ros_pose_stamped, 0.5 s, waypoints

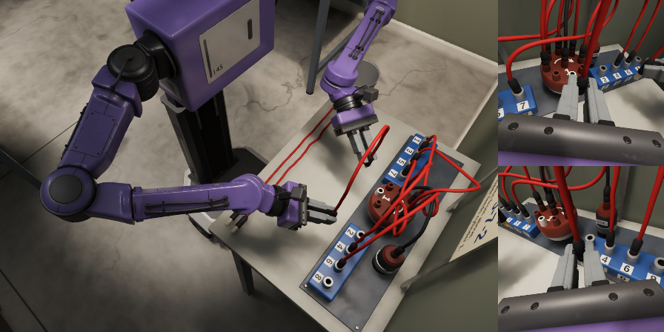R 559 -138 141, 70 56 -43, 63 -78 1, 14. L 541 36 167, 80 -42 -43, -46 -89 0, 14. Base. Camera 645 -455 867, -37 34 -86, 73 69 -4
right_pose: {position: {x: 0.5591, y: -0.1381, z: 0.1411}, orientation: {x: -0.798, y: -0.282, z: -0.503, w: 0.174}}
right_gripper: {position: 0.0140}
left_pose: {position: {x: 0.5409, y: 0.0355, z: 0.1668}, orientation: {x: 0.820, y: -0.200, z: 0.521, w: 0.127}}
left_gripper: {position: 0.0140}
base: {forward: 0.0000, left: 0.0000, turn_left: 0.000}

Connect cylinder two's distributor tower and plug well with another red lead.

right_pose: {position: {x: 0.6296, y: -0.0998, z: 0.1193}, orientation: {x: -0.809, y: -0.242, z: -0.513, w: 0.153}}
right_gripper: {position: 0.0000}
left_pose: {position: {x: 0.6150, y: -0.0095, z: 0.1500}, orientation: {x: 0.829, y: -0.161, z: 0.525, w: 0.103}}
left_gripper: {position: 0.0000}
